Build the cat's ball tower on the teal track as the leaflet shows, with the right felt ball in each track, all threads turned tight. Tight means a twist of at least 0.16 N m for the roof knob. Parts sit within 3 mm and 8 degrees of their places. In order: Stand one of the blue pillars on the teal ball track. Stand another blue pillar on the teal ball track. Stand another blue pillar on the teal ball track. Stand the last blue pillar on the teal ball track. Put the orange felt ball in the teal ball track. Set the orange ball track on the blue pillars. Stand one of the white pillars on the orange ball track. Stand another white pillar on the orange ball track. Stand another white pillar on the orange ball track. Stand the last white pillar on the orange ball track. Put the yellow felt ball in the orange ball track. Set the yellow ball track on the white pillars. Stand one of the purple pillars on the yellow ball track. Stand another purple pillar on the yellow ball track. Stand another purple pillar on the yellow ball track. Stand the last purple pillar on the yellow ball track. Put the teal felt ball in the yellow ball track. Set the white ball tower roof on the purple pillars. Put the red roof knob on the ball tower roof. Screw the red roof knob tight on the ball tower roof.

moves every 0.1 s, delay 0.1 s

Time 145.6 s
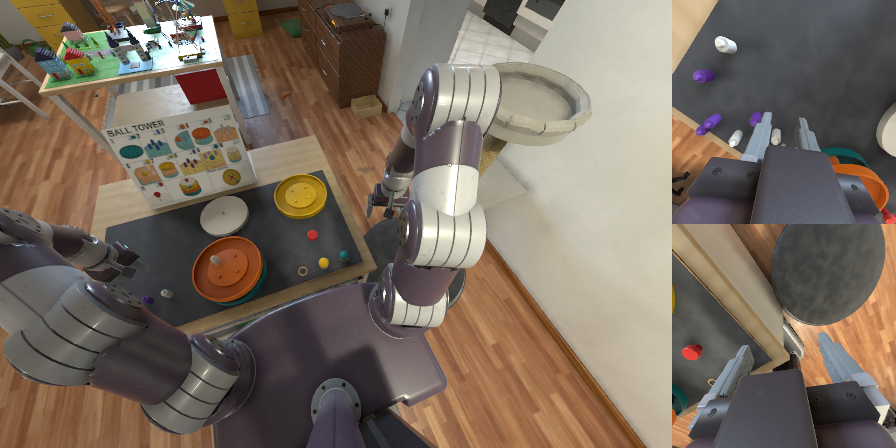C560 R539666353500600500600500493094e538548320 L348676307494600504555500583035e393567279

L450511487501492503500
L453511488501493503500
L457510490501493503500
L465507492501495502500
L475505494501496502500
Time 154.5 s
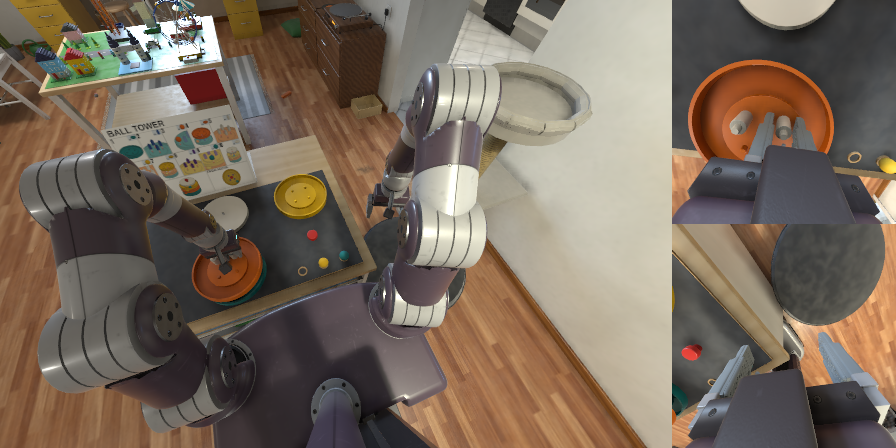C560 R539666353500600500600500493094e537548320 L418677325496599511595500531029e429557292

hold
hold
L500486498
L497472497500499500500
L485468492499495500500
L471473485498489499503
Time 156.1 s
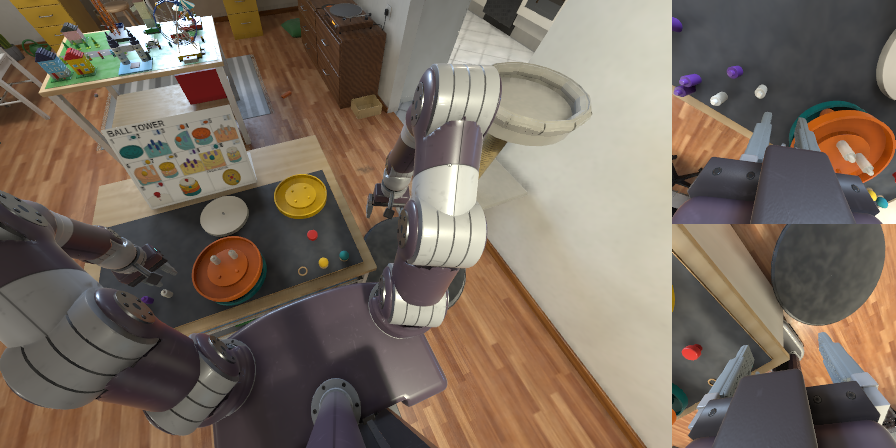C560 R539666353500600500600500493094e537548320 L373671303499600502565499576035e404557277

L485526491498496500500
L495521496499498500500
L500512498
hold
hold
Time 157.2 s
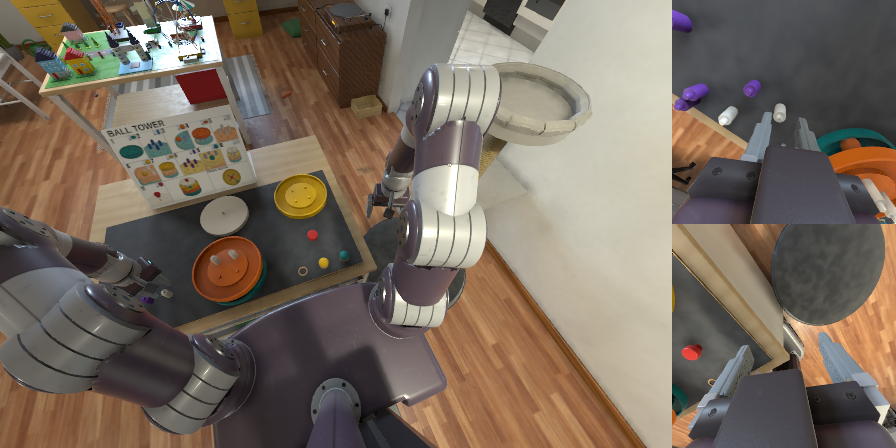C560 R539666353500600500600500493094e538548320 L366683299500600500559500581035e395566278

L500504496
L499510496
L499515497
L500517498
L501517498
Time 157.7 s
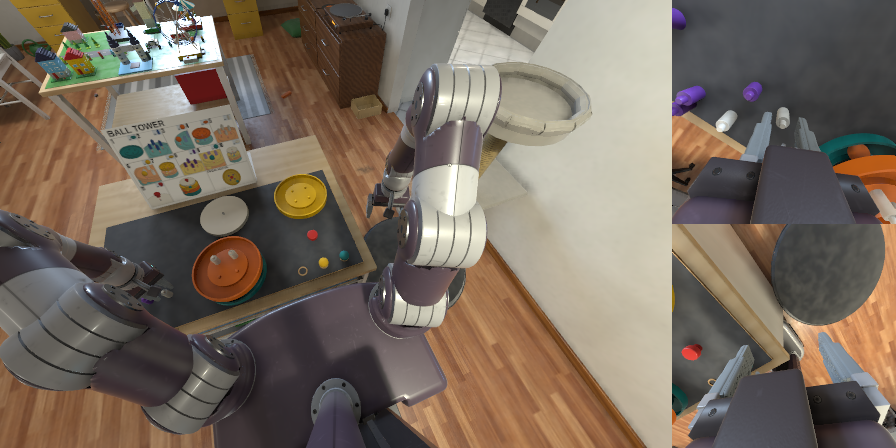C560 R539666353500600500600500493094e538548320 L365688298500600500559500581035e393570279

L501513499
L500508499
L501505499
hold
hold
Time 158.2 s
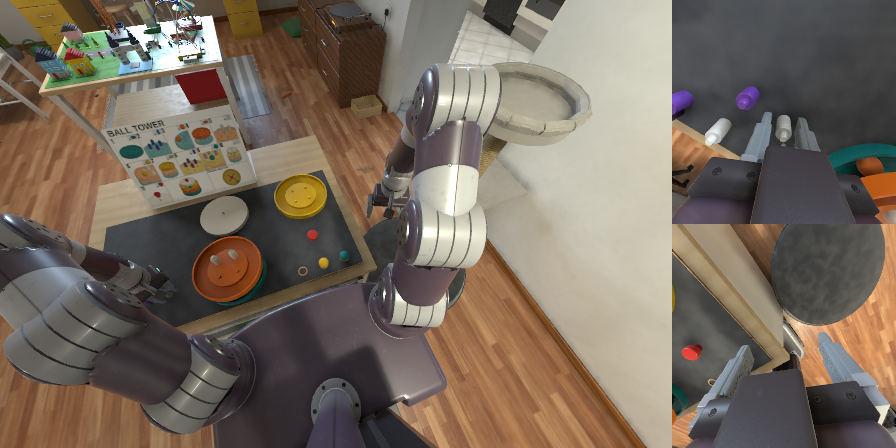C560 R539666353500600500600500493094e538548320 L365694297500600500559500581035e391575280

hold
L500499500500500500465
L500500500
hold
L501500499
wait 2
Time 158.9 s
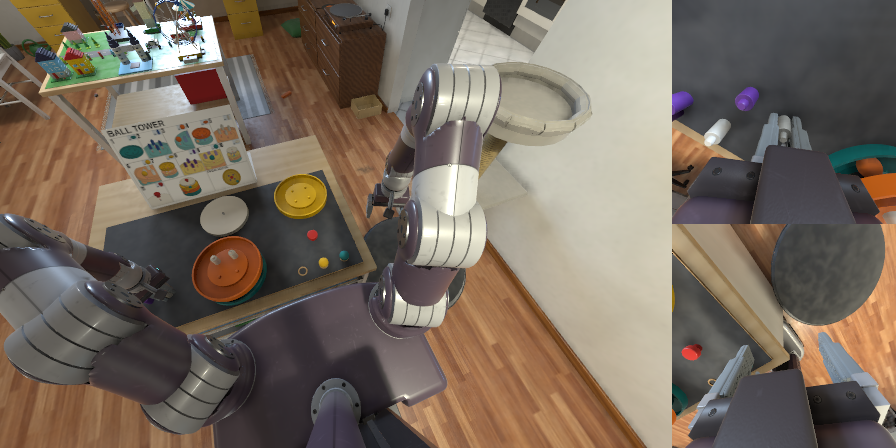C560 R539666353500600500600500493094e537548320 L365694298500600500559500581019e391575280

L501484499
L504469500500501500500
L516460502500504500500
L530460505500506500500
L542467508499509499500
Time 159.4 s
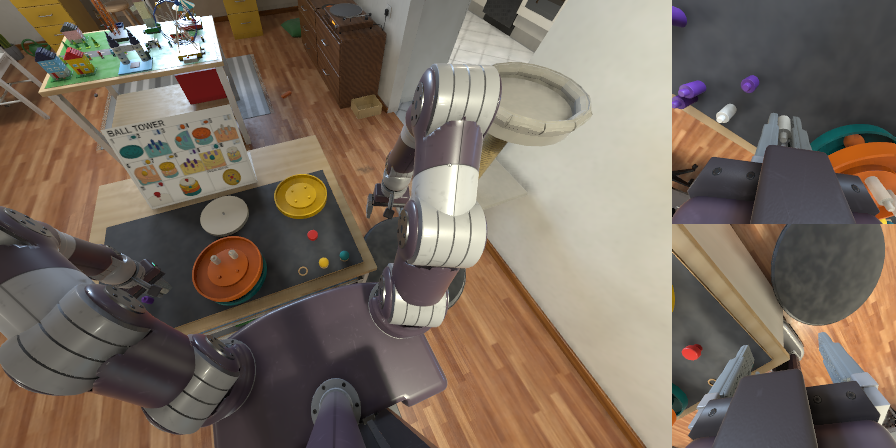C560 R539666353500600500600500493094e538548320 L370682298499600500562500579019e396566278

L550475509499512499500
L553481509500514499500
L553483509500514499500
L550484509500515499500
L546486508500515498500
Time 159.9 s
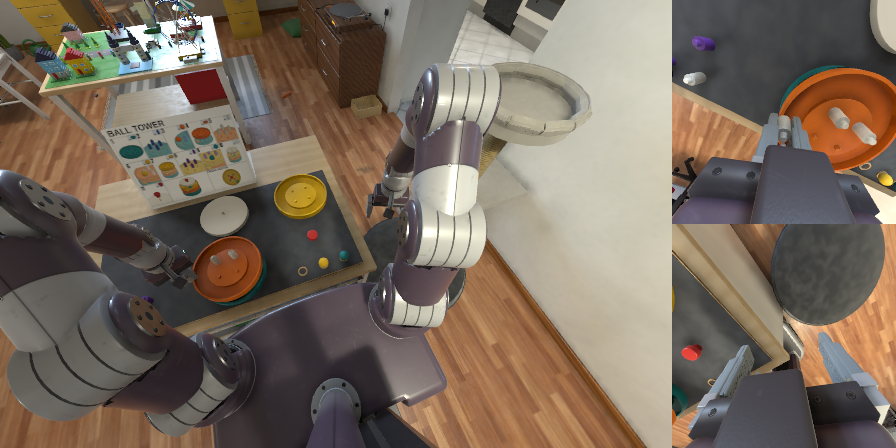C560 R539666353500600500600500493094e537548320 L393671303498600500576501565019e415552279

L538488506500512498500
L528491504500509499500
L515495501501505499500
hold
hold
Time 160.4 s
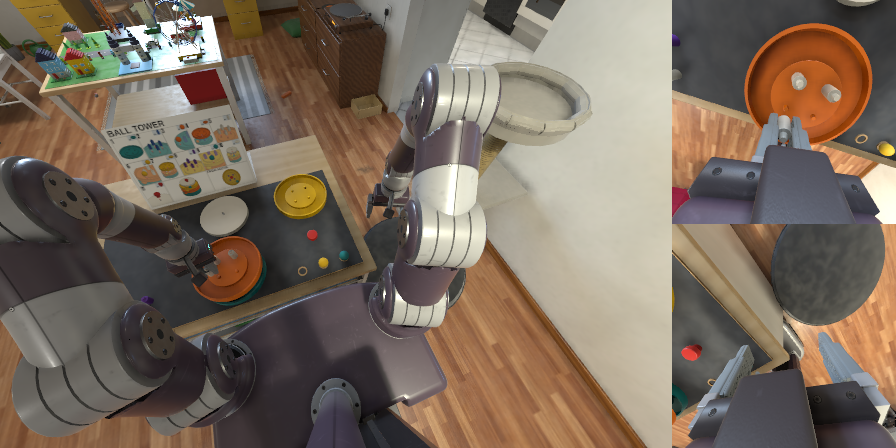C560 R539666353500600500600500493094e537548320 L409666306499600500587501549019e426547278

hold
hold
hold
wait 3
L501509501
L502517502
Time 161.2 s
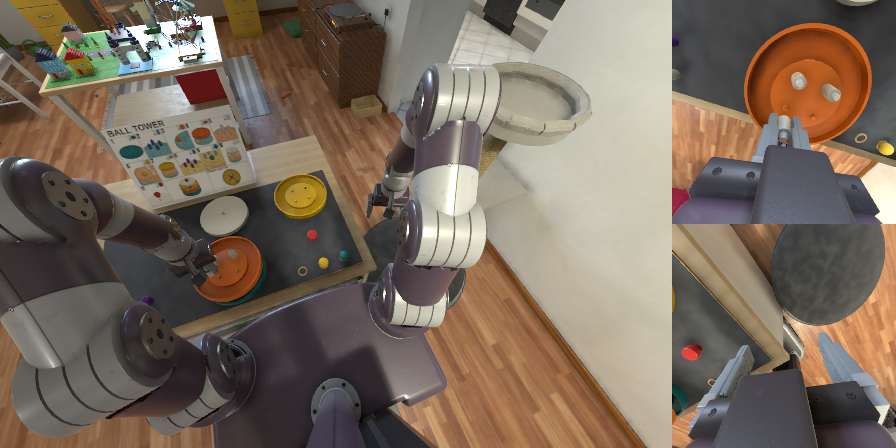C560 R539666353500600500600500493094e537548320 L410666306500600500587500549019e426547278

L501519501
L500516500
L500511499
L501507498
Re500500499 L501506499e496504508
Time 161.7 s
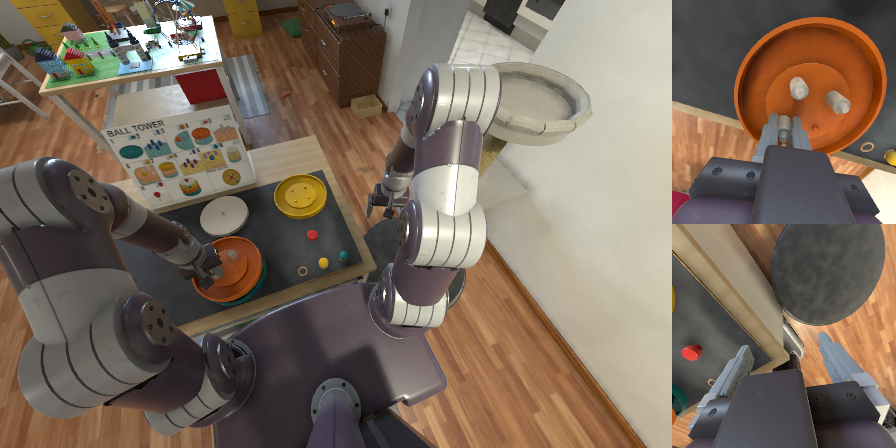C560 R539666353500600500600500493094e537548320 L410675307500600500587500549019e423553284

L500506499
L499506499
L500505499
hold
hold
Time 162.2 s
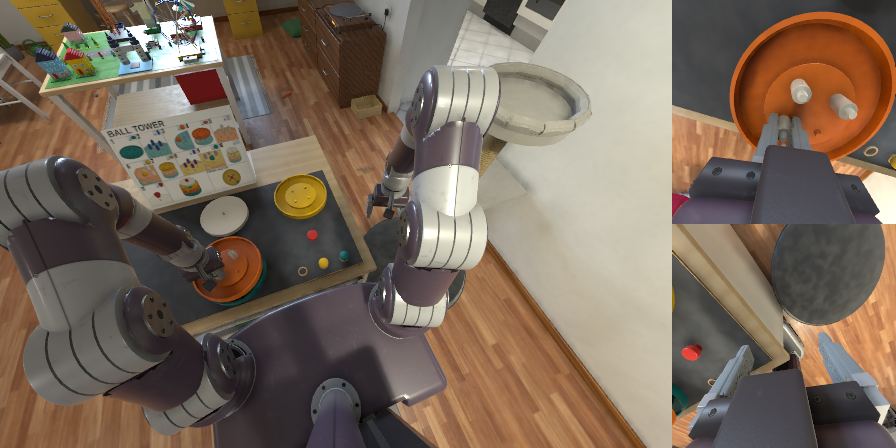C560 R539666353500600500600500493094e537548320 L410678307500600500587500549019e421555287

hold
L500500499500500500510
hold
hold
hold
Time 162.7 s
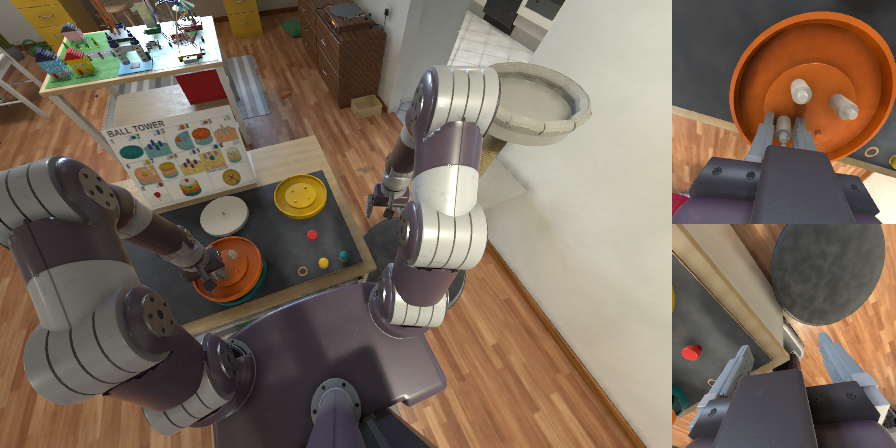C560 R539666353500600500600500493094e537548320 L410678307500600500587500549029e421555287

L500498499
hold
hold
hold
L500484499
L496469497500499500500
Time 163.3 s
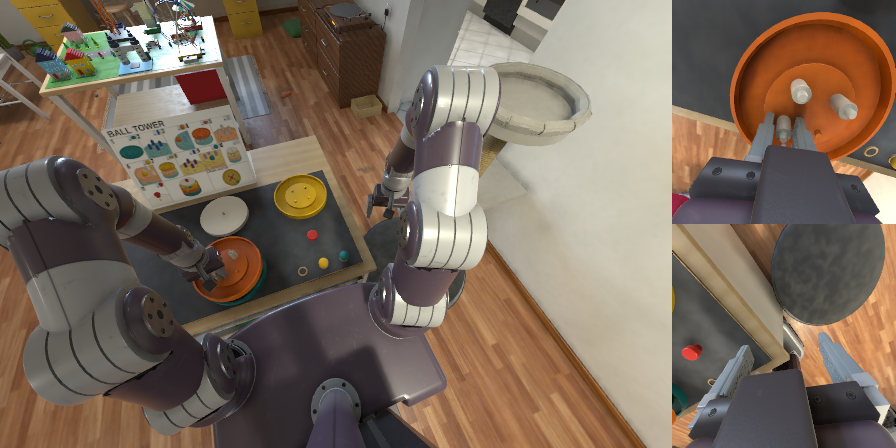C560 R539666353500600500600500493094e537548320 L410677307500600500587500549029e421555287

L482471489500492500500
L466483480500484500503
L455498474499480500500
L452510473499480500500
L452516473499481500500
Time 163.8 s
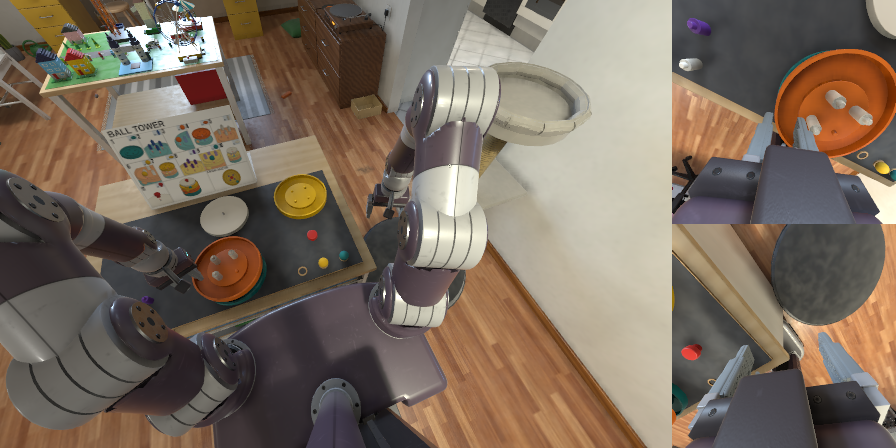C560 R539666353500600500600500493094e537548320 L398668300500600500576500564032e417549277

L452517472500481501503
L453517472500482501500
L453517472499483501500
L455516473499485501500
L458515475499487501500
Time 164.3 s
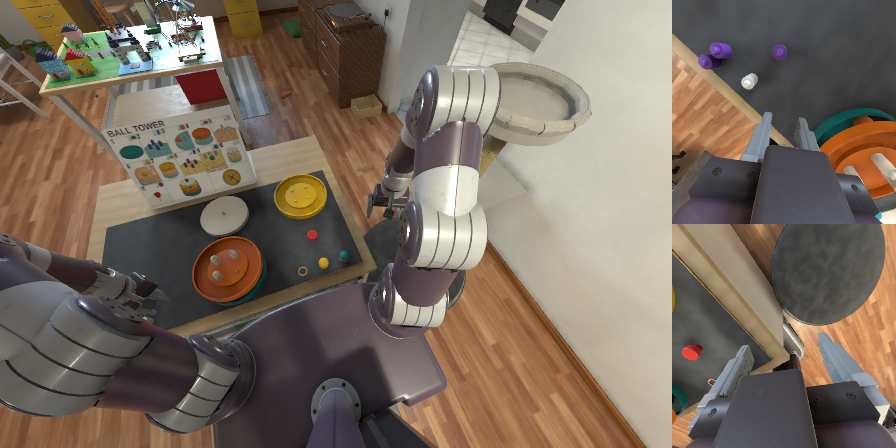C560 R539666353500600500600500493094e537548320 L370678285501600500549499587035e399558270

L466512480500490502500
L476509485500493502500
L488504492499496501500
L496500497
L500499499500500501500
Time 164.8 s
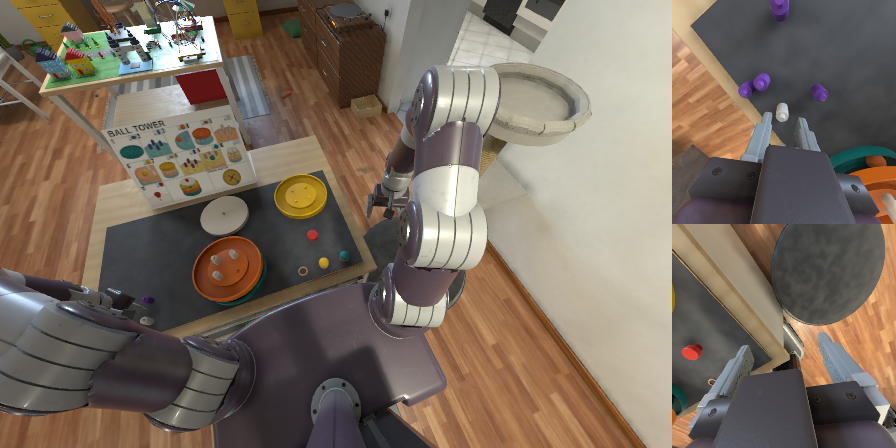C560 R539666353500600500600500493094e538548320 L357683278501600500536500593035e389566265

hold
hold
hold
L501510498
L502521497500499500500
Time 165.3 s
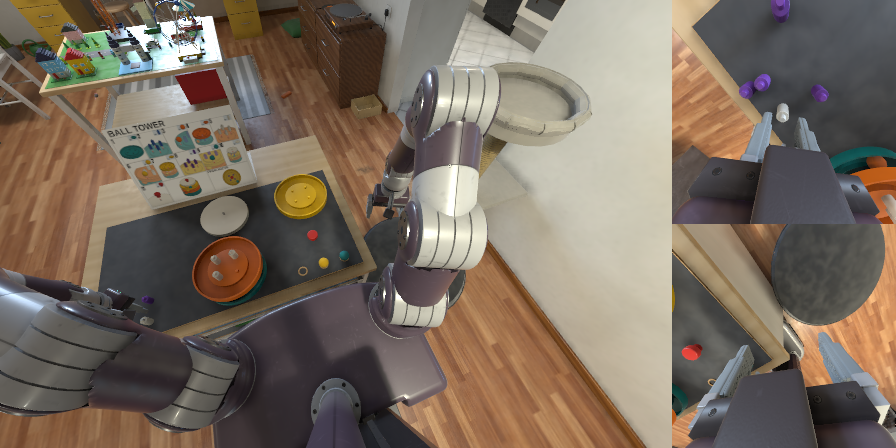C560 R539666353500600500600500493094e538548320 L357683278500600500537500593035e389565265

L502522498
L501517499
L501512499
L500508499
L501504499
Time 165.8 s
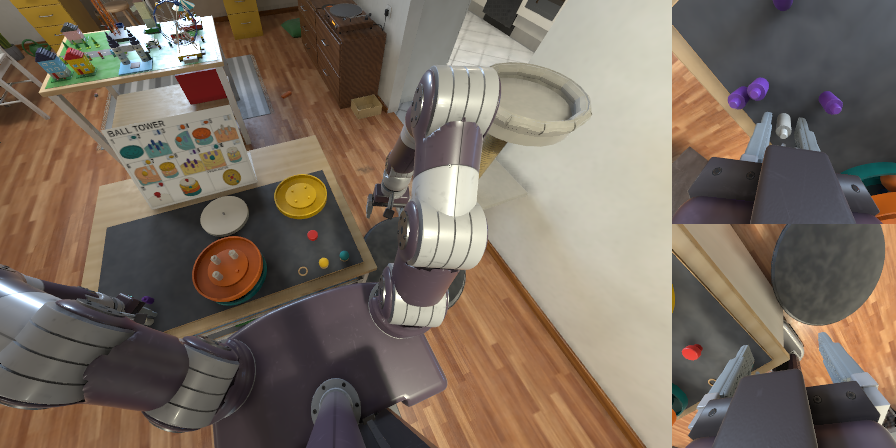C560 R539666353500600500600500493094e538548320 L357693277500600500536500593035e385573266

L501501499
hold
L501499499500500500465
L501500500
hold
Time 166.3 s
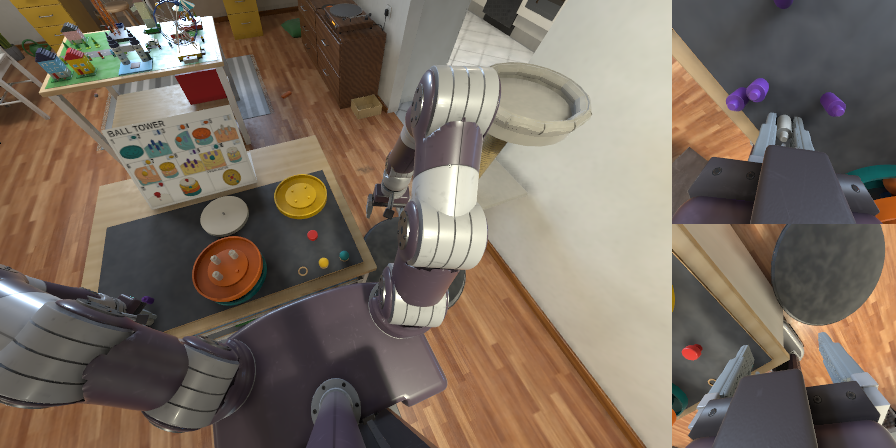C560 R539666353500600500600500493094e538548320 L357694277500600500536500593019e384574266

hold
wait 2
L506488502500502500500
L514476506500504500500
L527471513500507500500
L538473519500511500500
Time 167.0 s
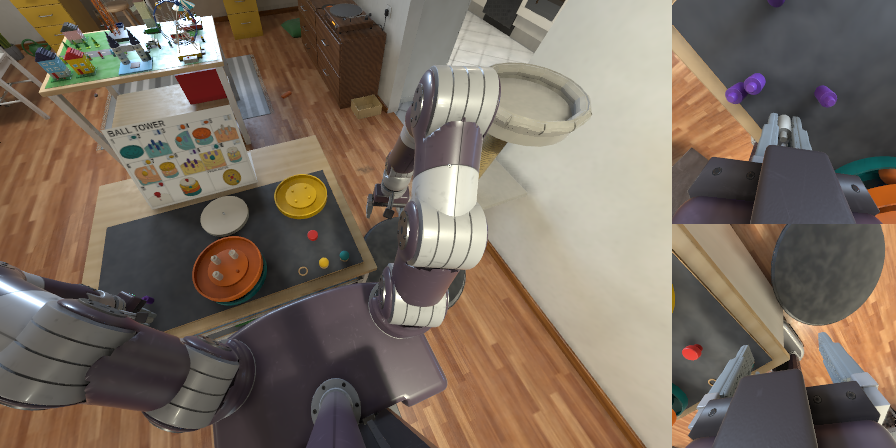C560 R539666353500600500600500493094e538548320 L360690278500600500538500592019e388570267

L544475522500513499500
L544476522500514499500
L544477522500515499500
L545477522500517499500
L545477522501518499500
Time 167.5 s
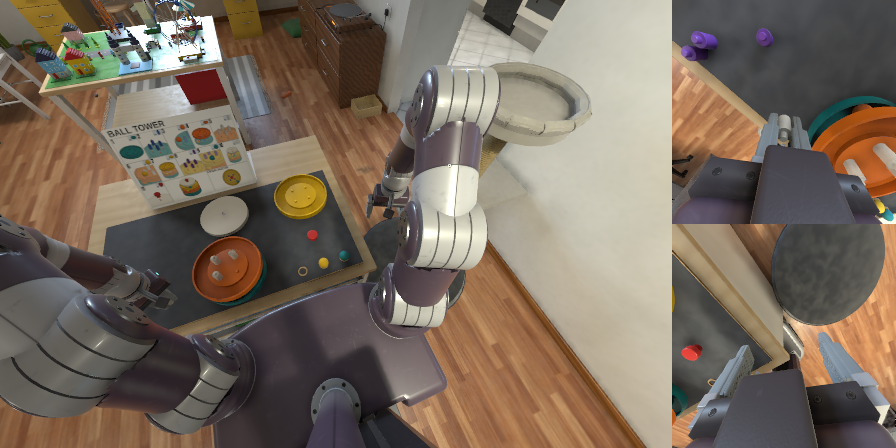C560 R539666353500600500600500493094e537548320 L379678288499600499556501583019e404556273

L545477522501518498500
L544477522500519498500
L544477522500519499500
L544478522500520499500
L544481522500520498500
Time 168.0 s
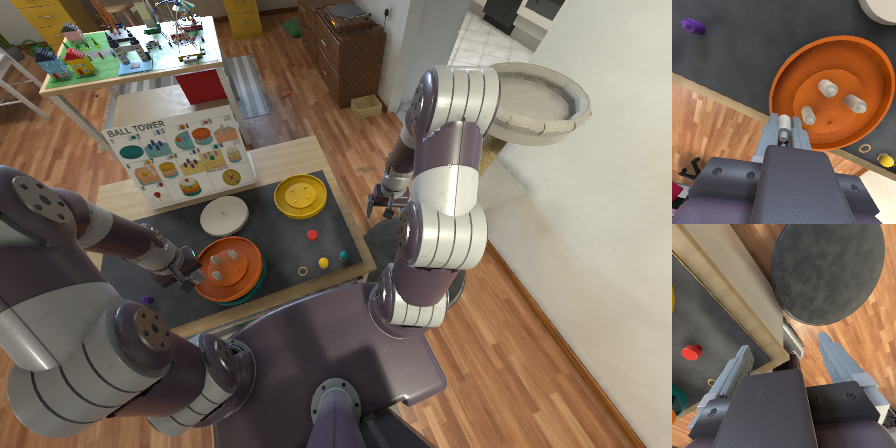C560 R539666353500600500600500493094e537548320 L402666301499600499580501560019e423546276

L541491520500519498500
L534503517500516498500
L521514510501509499500
L508518503501503499500
L501513500
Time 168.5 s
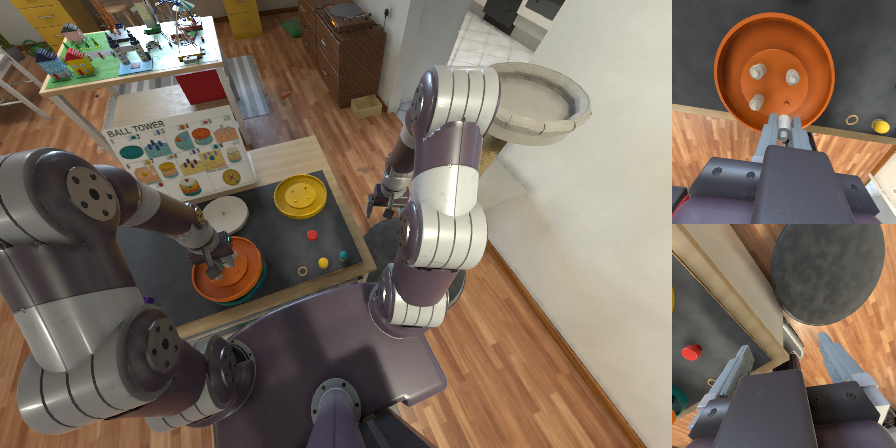C560 R539666353500600500600500493094e537548320 L422663311499600499595501531019e433545279

hold
hold
hold
hold
hold
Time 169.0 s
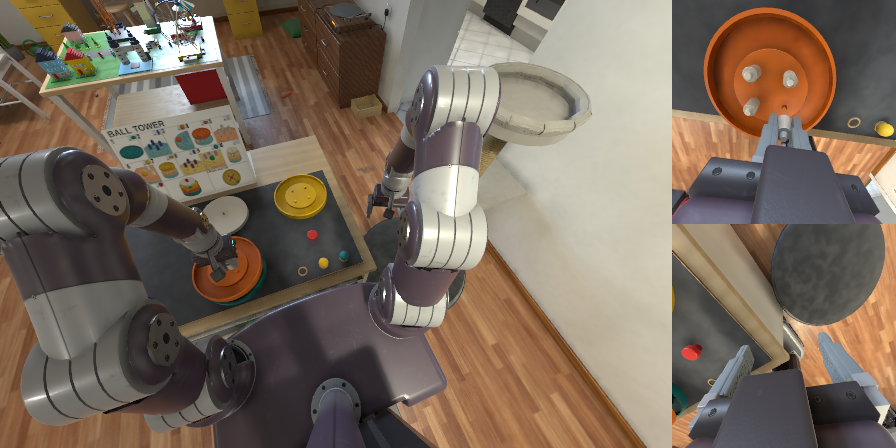C560 R539666353500600500600500493094e537548320 L423666312500600500595500531019e433547282

hold
hold
hold
L500508499
L500517499
L500519499
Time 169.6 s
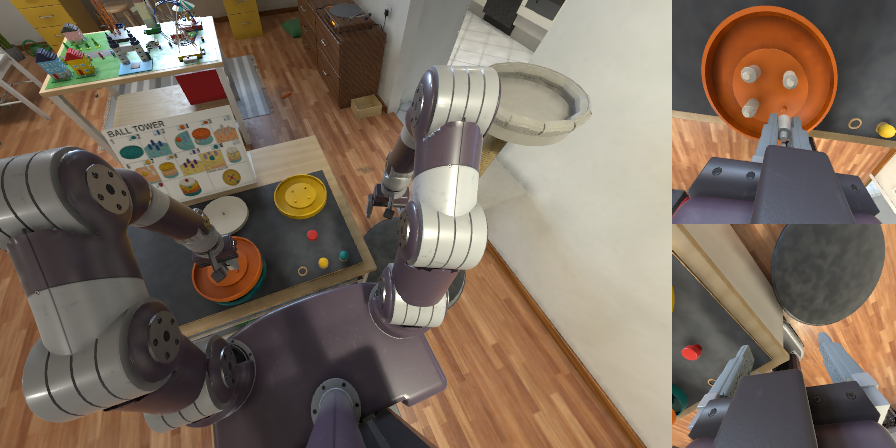C560 R539666353500600500600500493094e537548320 L423669312500600499595500531019e432548283

L500515499
L500511499
L500507499
L500506498
L500506499
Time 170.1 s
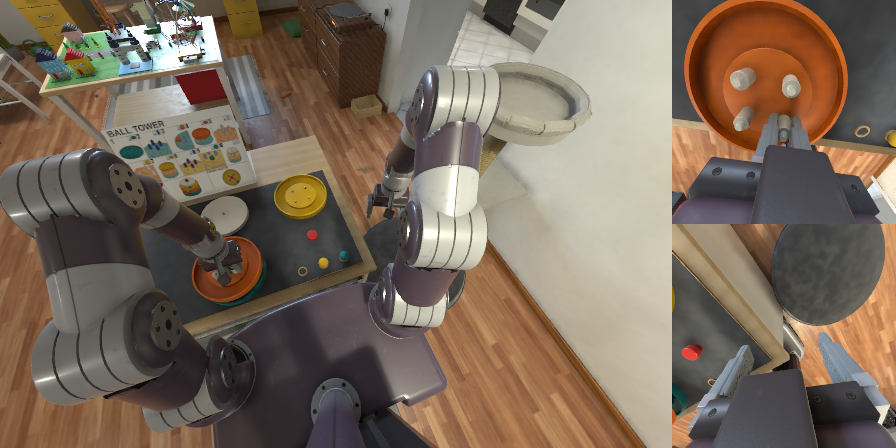C560 R539666353500600500600500493094e537548320 L423676312500600500595500531019e431553288

L500506499
L500505499
hold
hold
hold
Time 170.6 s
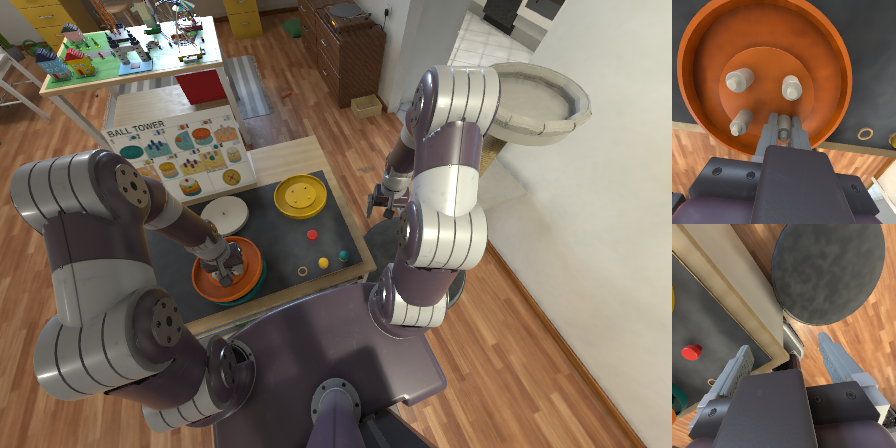C560 R539666353500600500600500493094e537548320 L423678312500600500595500531019e430555290

L500500499500500500510
hold
L500500499
hold
hold
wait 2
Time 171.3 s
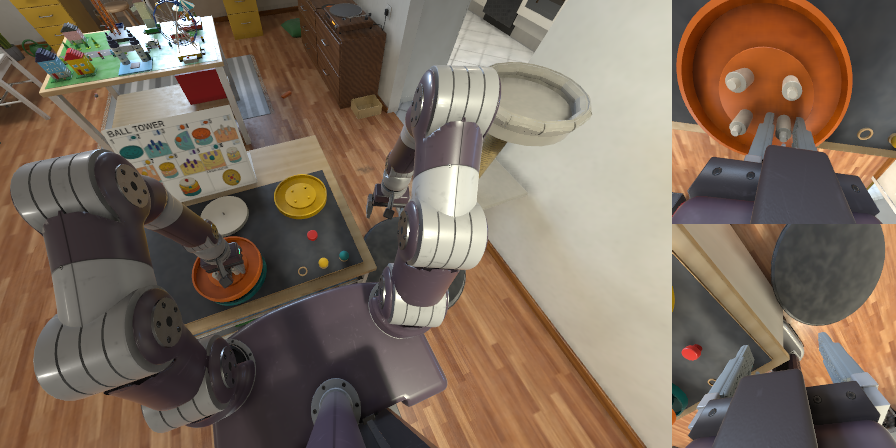C560 R539666353500600500600500493094e537548320 L423678312500600500595500531029e430555290

L500484500
L503471500500502500505
L518470502500507500500
L535479505500513500510
L546493507500518500500
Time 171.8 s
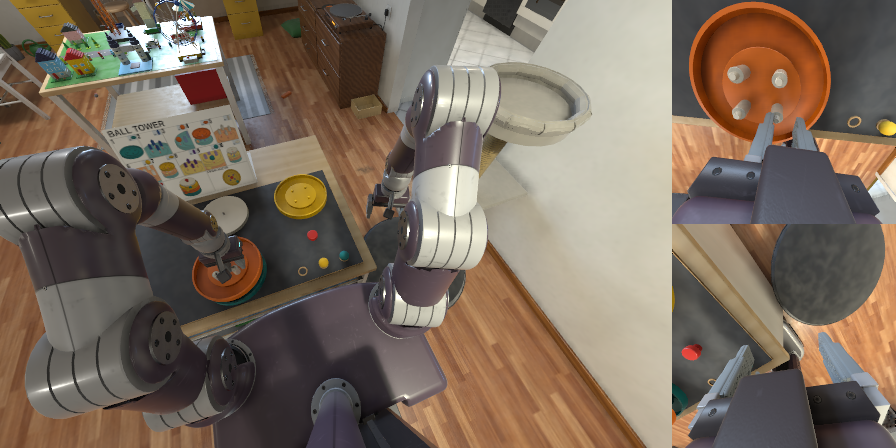C560 R539666353500600500600500493094e537548320 L428668313499600500597500525029e434549284

L549505508500520499510
L550512508499520499500
L551514508500519499505
L552515507500518499500
L551515507500518499500
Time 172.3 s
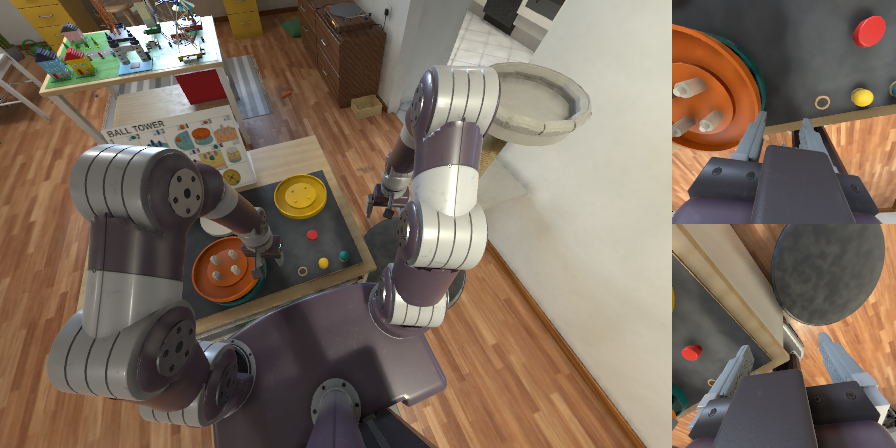C560 R539666353500600500600500493094e537548320 L454672317499600500600501490048e449551288

L551515507500517498500
L550515507500516498500
L548514507500514498500
L543512506501512499500
L535509504501509499500
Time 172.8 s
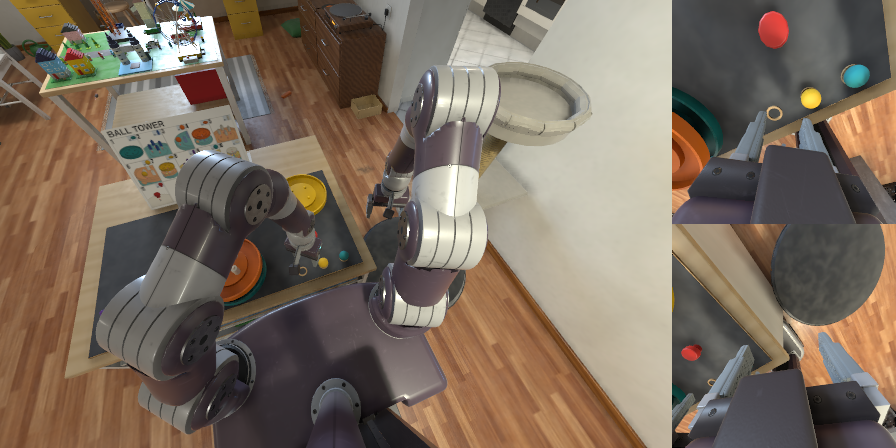C560 R539666353500600500600500493094e537548320 L480680322499600499593501463048e466560294

L525507502500506499500
L513504501500503498500
hold
hold
L500499499
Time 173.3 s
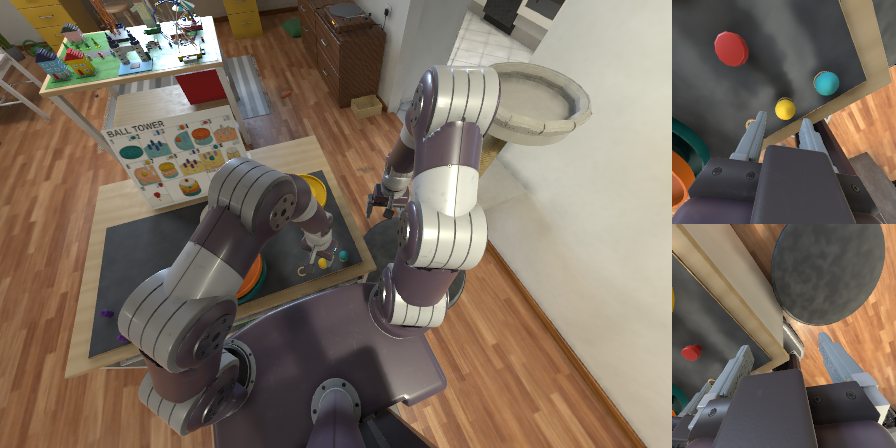C560 R539666353500600500600500493094e537548320 L489683323500600500590500456048e473564295

hold
hold
hold
L501510500500501501500
L502521501
L502523501
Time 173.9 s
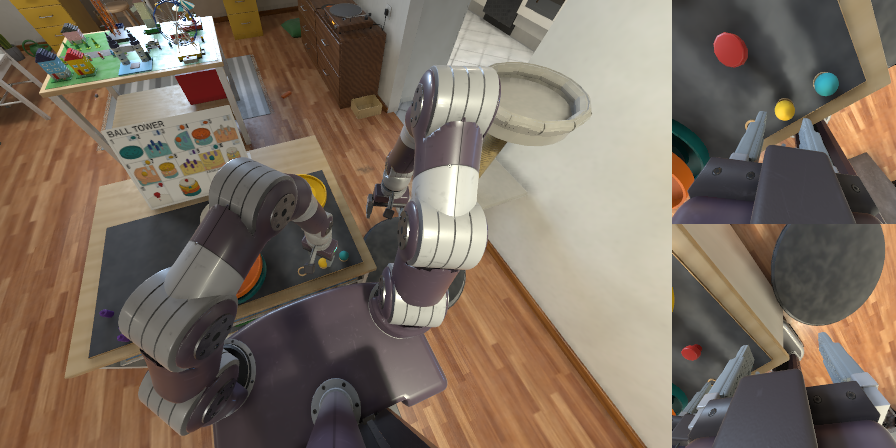C560 R539666353500600500600500493094e537548320 L489684324500600500590500456048e474565296

L500518500
L499512499
L499507498
L500504499
L500502499
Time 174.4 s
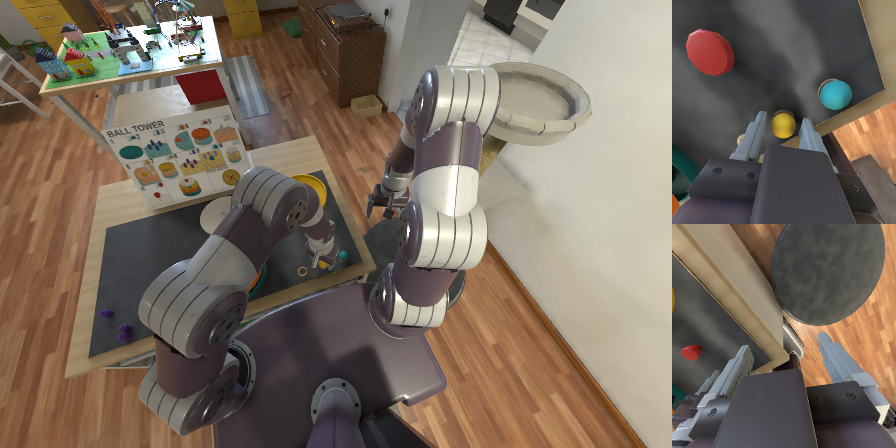C560 R539666353500600500600500493094e537548320 L490693324499600500589500455048e476573300

hold
hold
L499499499500500500478
hold
L500500499
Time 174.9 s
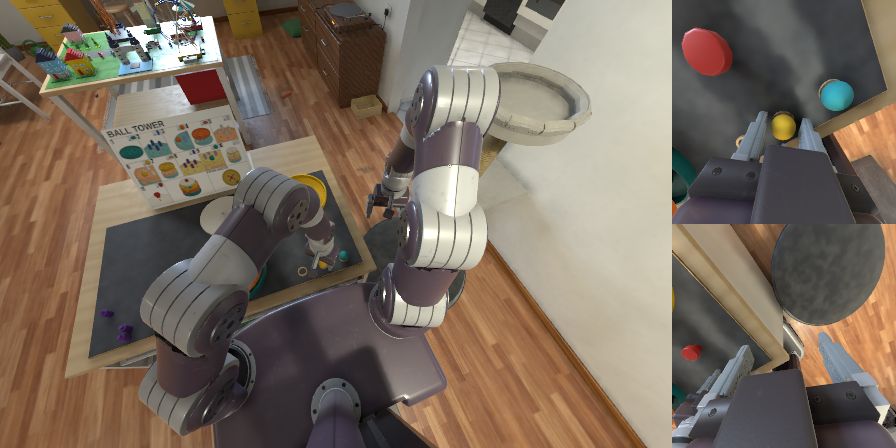C560 R539666353500600500600500493094e537548320 L490694324499600500589500455033e476573300

hold
hold
hold
L499485499
L497471500501499500500
L486464501500496500500
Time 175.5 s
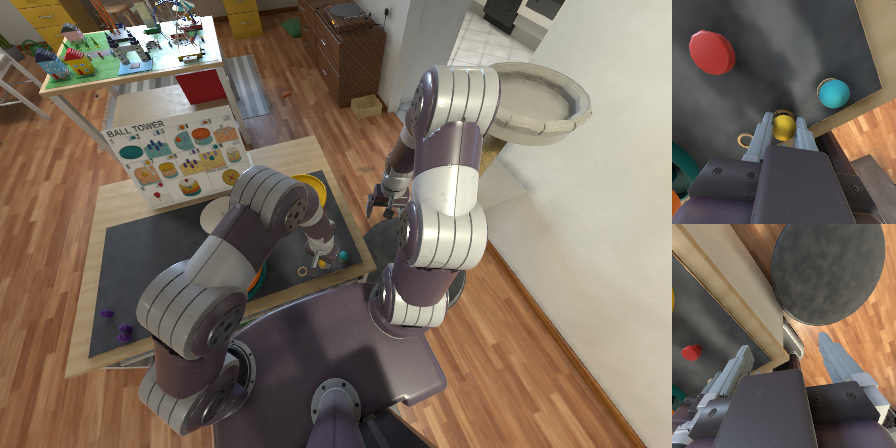C560 R539666353500600500600500493094e537548320 L489690324499600500589500455032e476572299

L473464502499493500500
L461472504499490500500
L453480505500487500500
L449486505500485501500
L449489505500484501500
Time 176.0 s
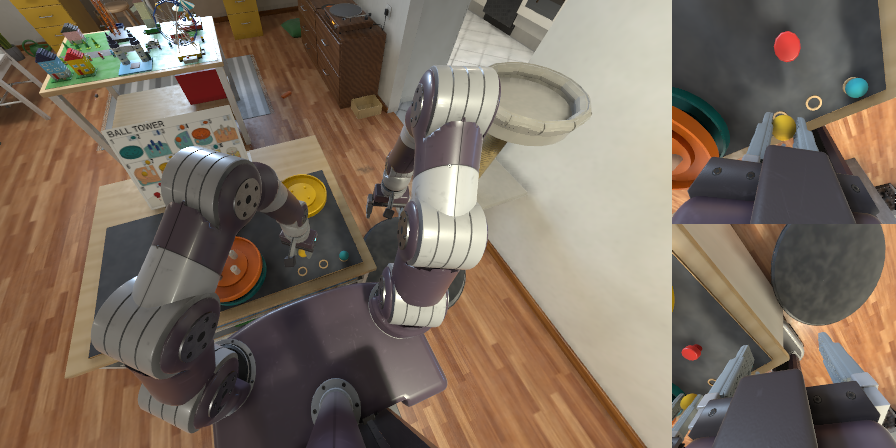C560 R539666353500600500600500493094e537548320 L472676327501600500596499471032e463558295

L448490505500484501500
L448490505500485501500
L448490505500485501500
L449490505500484501500
L449490506500484501500
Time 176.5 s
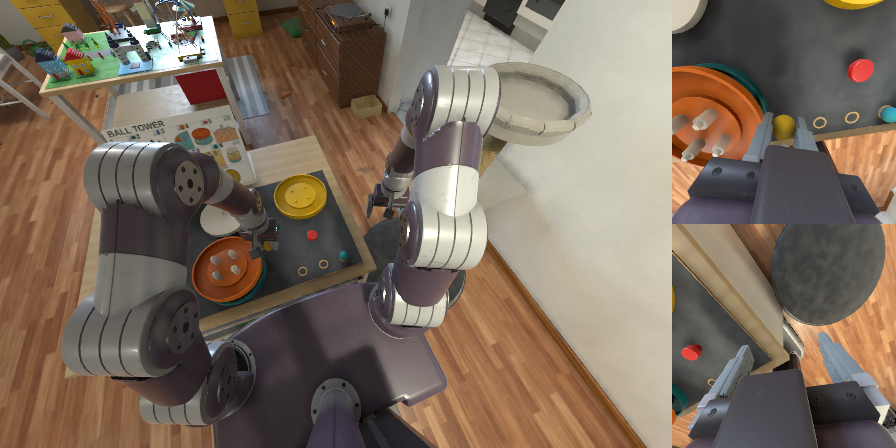C560 R539666353500600500600500493094e537548320 L448671329501600500600499496032e446554294

L448491506500485501500
L448491505500486501500
L449491505500486501500
L451492506500487501500
L457496505500489501500
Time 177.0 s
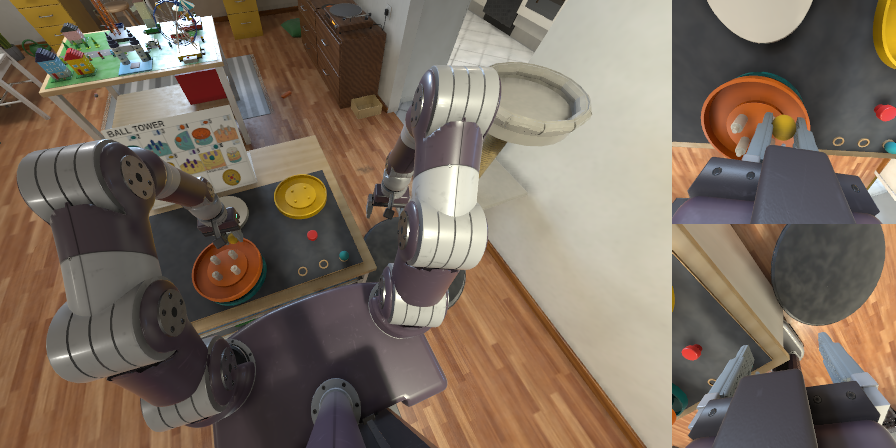C560 R539666353500600500600500493094e537548320 L418666333501600500597499526032e432554292

L471505503500493501500
L484512500
L494509500500499501500
L499503499
L500500499
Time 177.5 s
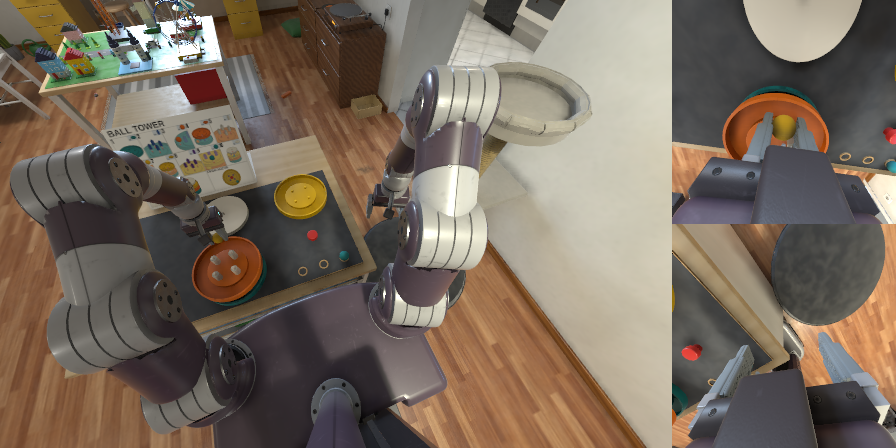C560 R539666353500600500600500493094e537548320 L408669335500600500594500534032e424558294

hold
hold
L500509498
L500518497
L499521498
L499517499
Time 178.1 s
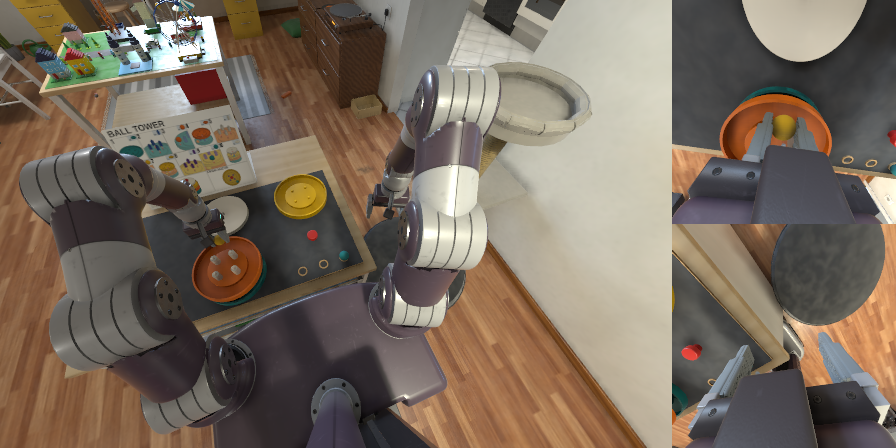C560 R539666353500600500600500493094e537548320 L407673334500600499594500534032e423560296

L500513498
L500509498
L500505499
L500502500
hold
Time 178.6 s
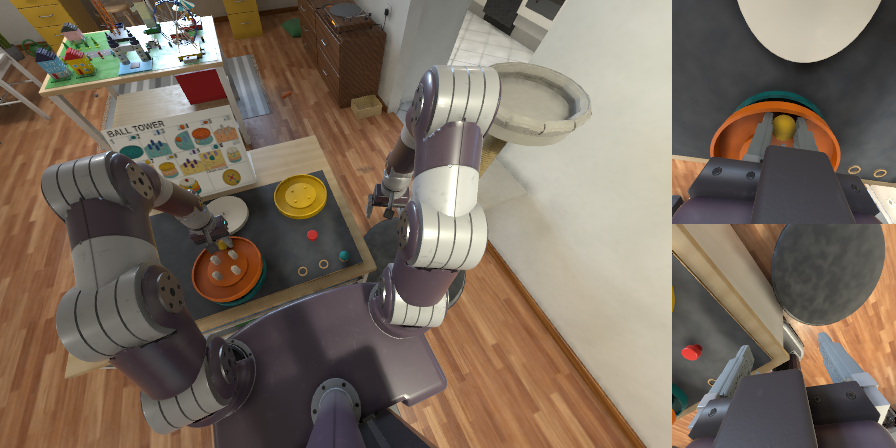C560 R539666353500600500600500493094e537548320 L407680334500600500594500534032e422565299

hold
hold
L501499497500500500510
L501499496500500500507
L501499497
hold
